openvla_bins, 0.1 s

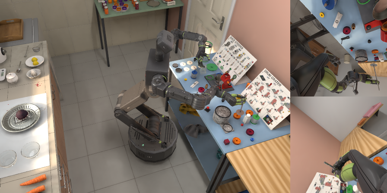R 720 18 1781, 100 -2 5, 5 74 -67, 3, tips 16 36 124, 24 52 126, 7 55 124, -10 43 56, -22 42 51. L 505 -280 2035, 29 71 -65, 49 -69 -53, 61, tips 15 -9 124, 24 -84 125, 6 -85 125, -10 -40 66, -22 -39 60. Base. Camera 1569, 0 -69 -72

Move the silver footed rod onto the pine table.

128 140 117 128 131 130 0 128 128 128 128 128 128 128 128 128 128 128 128 128 128 128 128 128 128 128 128 128 161 128 128 128 128 128 128 128 128 128 128 128 128 128 128 128 128 128 128
